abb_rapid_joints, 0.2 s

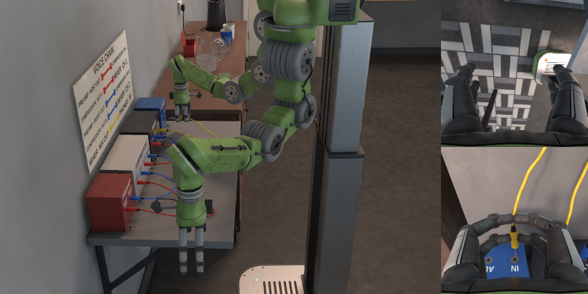R joints 37 7 34 63 131 131 8, 448 -506 63, -1 1 -100, 6 100 1, 0, tips 19 -7 130, 18 5 130, -18 11 129, -18 -12 129. L joints 54 -15 82 46 118 151 154, 332 503 210, 0 0 -100, 0 -100 0, 126, tips 18 74 147, 18 -74 147, -18 -74 147, -18 74 147. Torso joints 747. Base. Camera 237 1368 962, 2 -87 -48, -100 -1 -3
T_ROB_R: MoveAbsJ [37.2,6.8,34.5,63.4,131.0,131.5,7.9], vmax, fine, tool0;
T_ROB_R: g_MoveTo 0.0;
T_ROB_R: Set_thumb [19.0,-7.4,129.9];
T_ROB_R: Set_index [18.4,5.2,130.2];
T_ROB_R: Set_middle [-18.4,10.6,128.9];
T_ROB_R: Set_ring [-18.4,-12.1,129.0];
T_ROB_L: MoveAbsJ [53.8,-14.5,81.8,45.5,118.3,151.2,153.9], vmax, fine, tool0;
T_ROB_L: g_MoveTo 126.1;
T_ROB_L: Set_thumb [18.4,74.0,146.6];
T_ROB_L: Set_index [18.4,-74.1,146.5];
T_ROB_L: Set_middle [-18.4,-74.1,146.5];
T_ROB_L: Set_ring [-18.4,74.1,146.5];
Set_torso [746.8];
Set_base [0.0,0.0,0.0];

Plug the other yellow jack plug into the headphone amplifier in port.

T_ROB_R: MoveAbsJ [36.8,8.2,31.9,63.1,133.4,127.8,10.4], vmax, fine, tool0;
T_ROB_R: Set_thumb [18.8,9.5,117.1];
T_ROB_R: Set_index [18.4,-20.9,109.1];
T_ROB_R: Set_middle [-18.4,-13.2,112.0];
T_ROB_R: Set_ring [-18.4,12.8,112.0];
T_ROB_L: MoveAbsJ [53.8,-14.5,81.8,45.5,118.4,151.1,153.9], vmax, fine, tool0;
Set_base [0.1,0.0,0.0];
